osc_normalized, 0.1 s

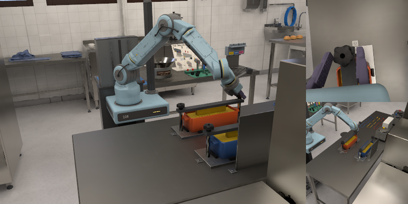R 553 428 140, -4 68 -73, 100 7 0, 47. Base. Camera 1532 -317 533, -90 29 -33, 32 95 -4

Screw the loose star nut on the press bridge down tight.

[-0.007, 0.021, 0.002, -0.086, -0.028, 0.228, -0.31, 0.000, 0.000, 0.000]
